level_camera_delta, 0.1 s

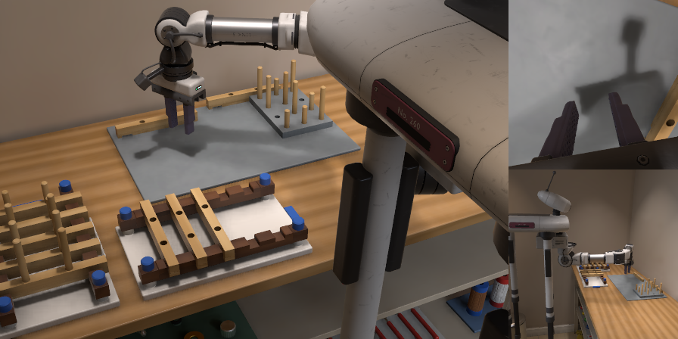R -158 777 1298, 1 100 0, -81 1 59, 36. Base. Camera 855, 0 57 82, 100 0 0

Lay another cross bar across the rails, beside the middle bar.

R492503534500519500500 B500500500
